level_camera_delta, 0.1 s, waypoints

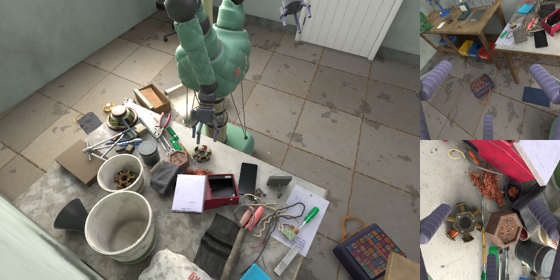R -68 897 727, -14 79 -59, -25 -61 -76, 102. L 361 586 1105, 11 41 -90, -99 -7 -15, 102. Camera 1023, -3 77 63, 100 4 0

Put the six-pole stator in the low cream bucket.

R494515516496502505501 L500500500500500500500
